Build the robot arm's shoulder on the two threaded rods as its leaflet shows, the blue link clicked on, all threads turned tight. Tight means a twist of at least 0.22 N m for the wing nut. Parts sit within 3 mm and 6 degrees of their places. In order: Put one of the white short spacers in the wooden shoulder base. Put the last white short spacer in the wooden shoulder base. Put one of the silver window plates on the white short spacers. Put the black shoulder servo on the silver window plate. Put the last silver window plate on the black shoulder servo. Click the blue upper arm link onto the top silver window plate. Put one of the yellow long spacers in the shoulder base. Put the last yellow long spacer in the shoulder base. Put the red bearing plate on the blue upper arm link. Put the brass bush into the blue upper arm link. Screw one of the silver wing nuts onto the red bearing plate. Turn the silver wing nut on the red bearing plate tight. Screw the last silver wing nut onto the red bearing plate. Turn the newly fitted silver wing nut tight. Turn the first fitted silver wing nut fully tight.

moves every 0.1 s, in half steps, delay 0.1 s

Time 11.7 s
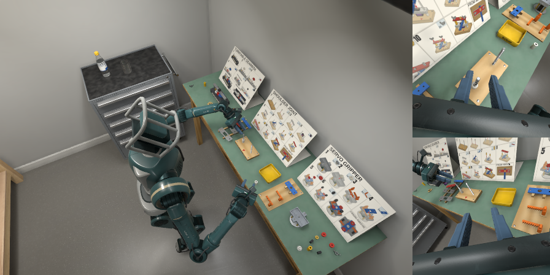C553 R539804402534547582588515455036e472826323 L539824501557570458442500419030e438813532

R544592572471488500500e555500552 L387494542502508500500
R543596568474488499500e546504556 L392502541502508502500
R539596559478490500500e534508554 L407506534500508502500
R531590549480492498500e523510548 L427506526500508502500
R522578533486496499500 L452504517
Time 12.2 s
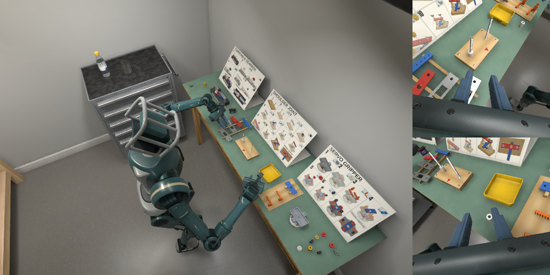C553 R551829421525566571593504463036e486826336 L512822511554571455437500423030e412810541

R514566521492498498500 L471504510
R508546510496498499500 L487502505500502500500
R504530503
R502512500
L500502500
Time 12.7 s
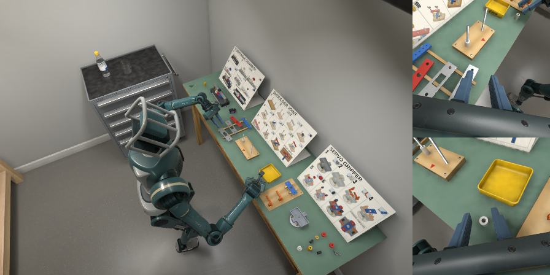C553 R554844426524571567594500466036e487828342 L504822514553571454435500424030e404808543

R500500500
hold
R500502500
R500508502
R500518502500502500500
R502528502
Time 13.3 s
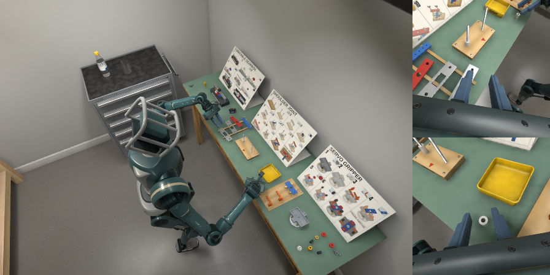C553 R554845426524571567594500466036e487828342 L504823514553571454435500424030e404808543

R502534500
R500530500
R498520500
hold
hold
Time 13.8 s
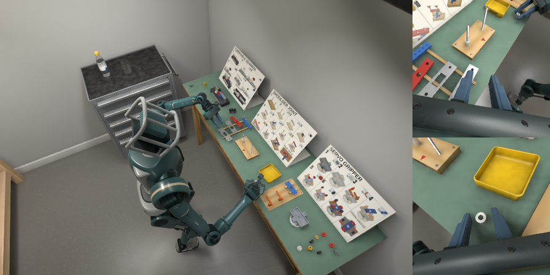C553 R554853426525571566594500465036e485830342 L504823514553571454435500424030e404808543

R502500500500500500464
hold
hold
hold
hold
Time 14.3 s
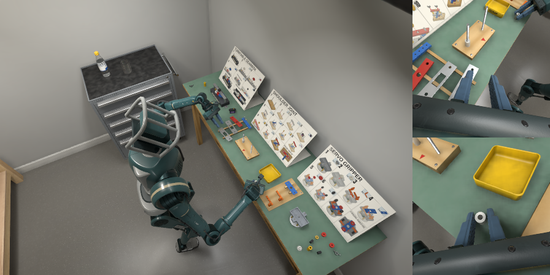C553 R554853426524571566594500465018e485830342 L504823514553571454435500424030e404808543

hold
hold
hold
R500488500
R500472502
R498454508
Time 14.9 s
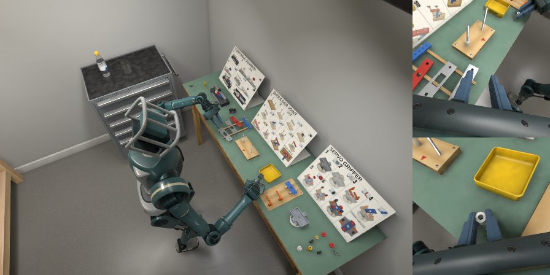C553 R554851427525571566594500465016e485830342 L504823514553571454435500424030e404808543

R496440518e522492515
R495424546e535488538
R493416574e547484561
R490424598500498500500e549480579
R489440612e543480590 L500500500
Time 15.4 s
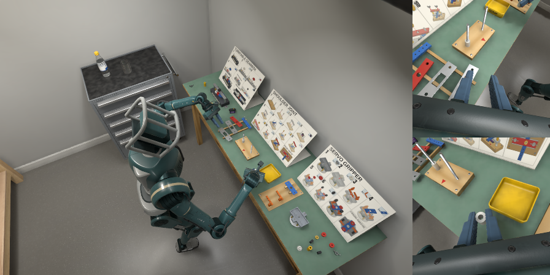C553 R553832438525571566594500465016e492827349 L504823514553571454435500424030e404808543

R489456616e536480595
R488468610500500500500e526480591
R489478594
R491486574
R496494550
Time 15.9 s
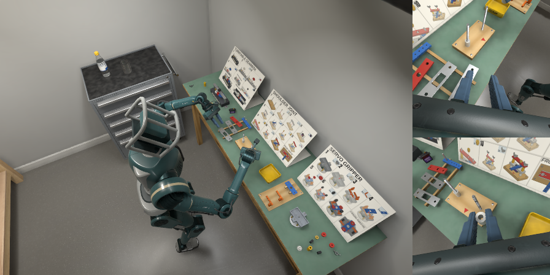C553 R550823467524571566594500466016e501821373 L504823514553571454435500424030e404808543

R498498530
R499498514
hold
hold
hold
R502502509
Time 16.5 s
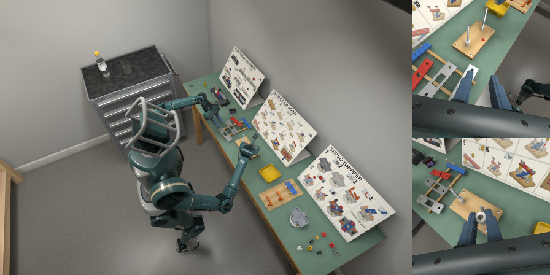C553 R549822472524571567594500466016e502819379 L504823514553571454435500424030e404808543

R508502522
R512504533498500498500
R513508535
R509510524
R504510509
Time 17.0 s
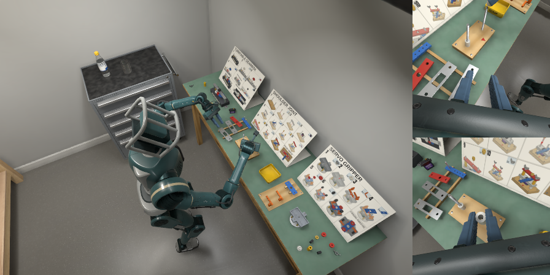C553 R552823479525571566594499466016e503817384 L504823514553571454435500424030e404808543

R502508502
R500508500
R500506500
R500506500
hold
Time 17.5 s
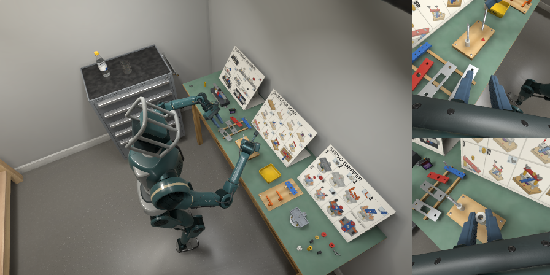C553 R552825480525571566594498466016e502817384 L504823514553571454435500424030e404808543

hold
hold
R500512500
R500526500
R500544498
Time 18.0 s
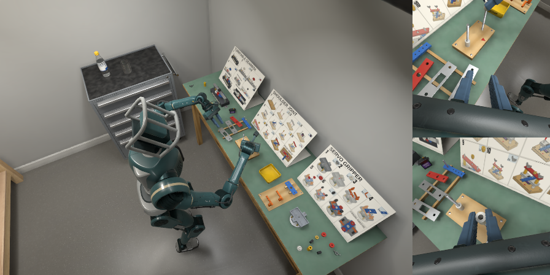C553 R552827480525571566594498466016e502818384 L504823514553571454435500424030e404808543

R500558498e478524496
R500566500
R498566500
R500554500500500498500
R500542500
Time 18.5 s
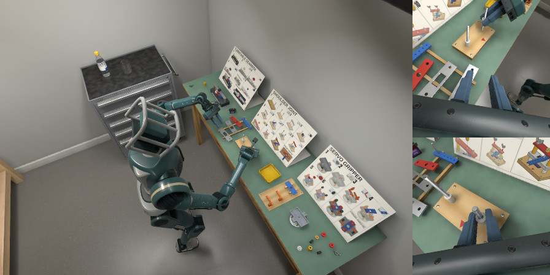C553 R552843480525571566594499466016e497823383 L504823514553571454435500424030e404808543

R500526500
R500514500
R500506500
hold
hold
R500502500500500500511
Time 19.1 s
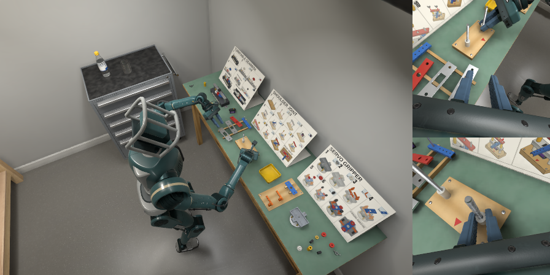C553 R552848480525570567594498466016e496825383 L504823514553571454435500424030e404808543

hold
hold
hold
R500492500
R500482500
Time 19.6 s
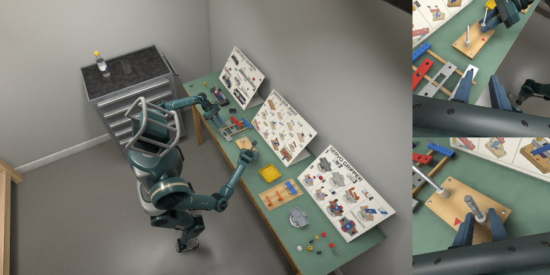C553 R552848480525570566594498466027e496825383 L504823514553571454435500424030e404808543

R500466500
R500448500
R500426500
R500404500
R498400502500498500525e525468517
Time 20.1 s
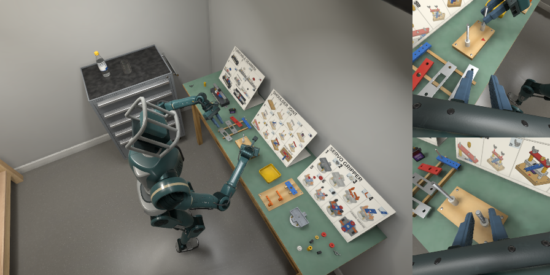C553 R552837480526570567594498466027e499822383 L504823514553571454435500424030e404808543

R493414503500496502500
R468440506497488504500
R432468511495474503500
R399496516491460502500
R378512518489450502500
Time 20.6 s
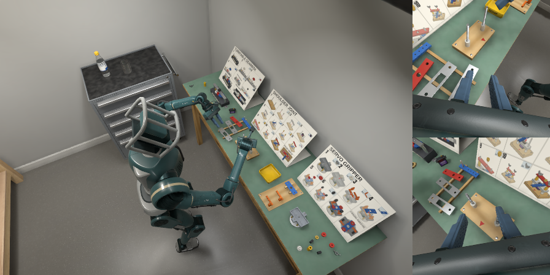C553 R542818481515572567598499479052e503815386 L504823514553571454434500424030e404808543

R370522516489446502500e483516513
R372528515491448502500
R387528514491454502500
R410526510492462500500
R435522507494472501500
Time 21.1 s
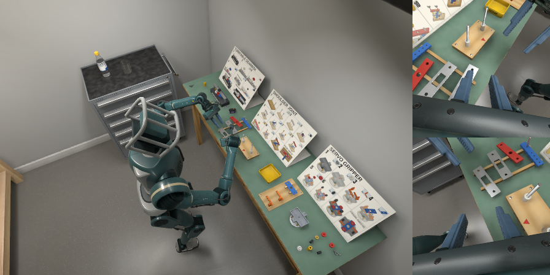C553 R510824485486579560597500524052e500818388 L504823514553571454435500424030e404808543

R460516504498484502500
R481508502500492500500
R491502502500496500500
R498500502
hold
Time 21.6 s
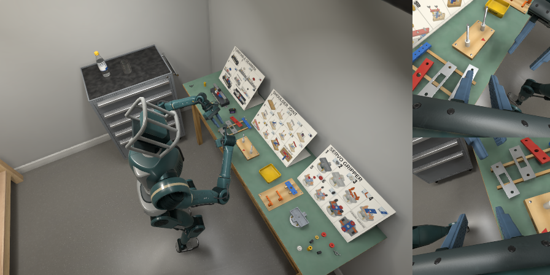C553 R502827486479580557594500534052e498819390 L504823514553571454435500424030e404808543

hold
B503502501
B512507504
B525513509
B538520513
B547525517
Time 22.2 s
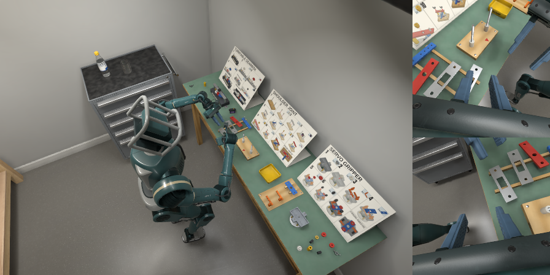C553 R505827491479580556593500536052e503819395 L507822519554571455435500424030e407808547

B552528518
B552529519
B549528518
B543524516
B534518512
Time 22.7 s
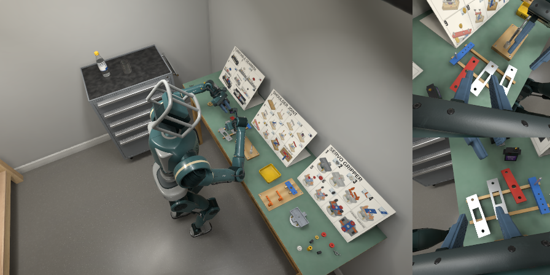C553 R520827520475580555591500542052e524819424 L520823548556571458441500419030e418808569

B522512508
B509505503
hold
hold
hold
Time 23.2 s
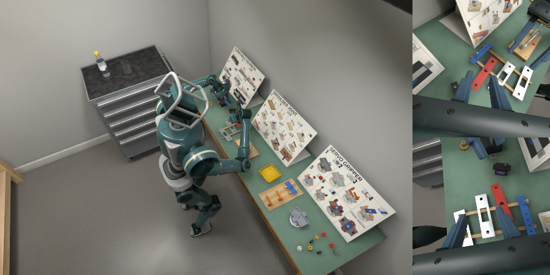C553 R526827532473580554590501544052e532819436 L525823560557571460443500418030e422808578

hold
hold
hold
R500510500
R499522502
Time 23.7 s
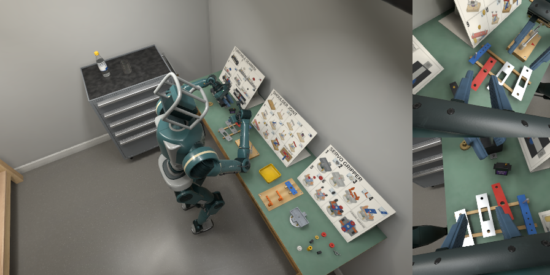C553 R525827531473580554590500544052e531819436 L524823559558571460443500418030e422808578

R499542502
R500556500
R500558500
R500550500
R500536500
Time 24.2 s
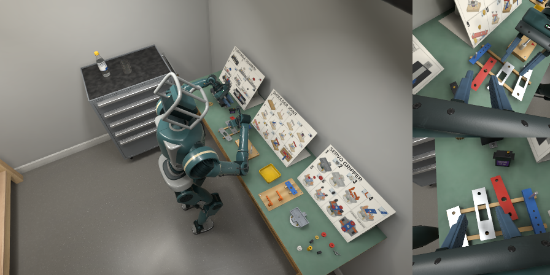C553 R525839532473580554590500544052e529823433 L524823560558571460443500418030e422808578

R500522500
R500510500
hold
R500500500
hold
R500500500
R498508499
